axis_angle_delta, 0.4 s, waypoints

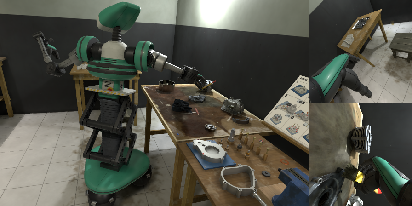R 462 -587 88, -26 -69 -68, 93 -36 1, 37, tips 14 20 124, 20 71 125, 4 72 125, -13 66 121, -28 68 109. L 242 677 227, 0 0 -100, -100 0 0, 96, tips 15 12 123, 21 -106 124, 4 -106 125, -13 -107 122, -28 -104 102. Base. Camera -1135 -585 581, 89 22 -39, 27 -96 6

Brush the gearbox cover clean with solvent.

right position: 0.0 0.0 0.0; gripper: 2.2; thumb: 0.2 3.9 -1.4; index: 0.0 -2.3 -0.7; middle: 0.0 -1.4 -0.5; ring: 0.0 -0.1 0.0; little: 0.0 0.0 0.0
left position: 0.0 0.0 0.0
base: 0.0 0.0 0.0
